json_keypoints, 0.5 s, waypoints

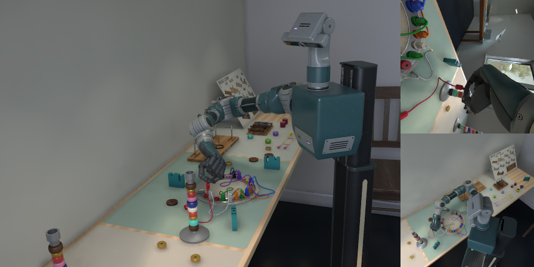R 453 29 124, 54 53 -65, -70 71 0, 0, tips 18 39 107, 19 50 109, 7 45 62, -10 44 56, -22 42 51. Base. Camera 679 1215 699, -17 -93 -32, -98 20 -6
{"arm": {"points": [388.9, -35.2, 202.0, 460.4, 21.7, 123.6, 446.3, 35.9, 123.7], "thumb": [18.0, 38.7, 106.7], "index": [19.2, 50.3, 108.7], "middle": [6.8, 45.0, 62.5], "ring": [-10.3, 43.6, 55.7], "little": [-22.5, 42.3, 50.7]}, "base": [0.0, 0.0, 0.000]}

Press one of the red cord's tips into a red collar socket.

{"arm": {"points": [348.8, -102.9, 152.6, 419.9, -46.1, 73.8, 405.8, -31.9, 73.9], "thumb": [19.0, 51.3, 99.3], "index": [22.4, 37.2, 99.3], "middle": [6.8, 44.8, 61.9], "ring": [-10.7, 43.2, 55.0], "little": [-22.1, 42.3, 50.8]}, "base": [-0.1, 0.0, 0.000]}
